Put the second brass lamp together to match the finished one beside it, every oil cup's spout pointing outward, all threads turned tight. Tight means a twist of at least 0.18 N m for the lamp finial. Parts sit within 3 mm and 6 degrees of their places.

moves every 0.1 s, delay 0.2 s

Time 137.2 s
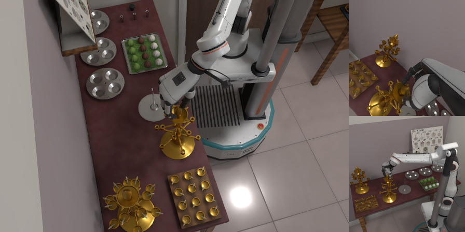C562 R501763398500600500412500453014t506540677i537587678m510563599r486559587l469557579e564692516

Rt508509499i494491498
Rt508505500i495494499
Rt509503500i496495499
Rt509503500i495496498
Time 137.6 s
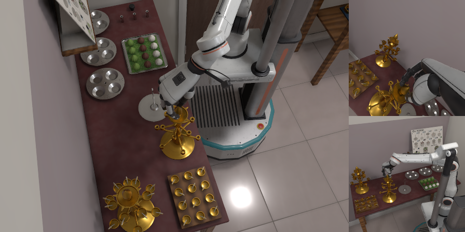C562 R501763398500600500412500453000t502549676i539578677m510563599r486559587l469557579e564692516

Rt511503499i494497497
Rt512504498i493497497
Rt513504498i492496497
Rt513505498i492495497
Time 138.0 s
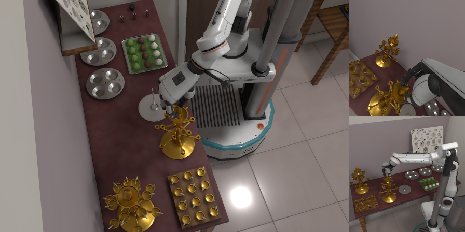C562 R501763398500600500412500453006t506546677i535581678m510563599r486559587l469557579e564692516

Rt512507498i493494498
R501499501t510508498
Rt505499500i497501500
Rt503496500i499504500
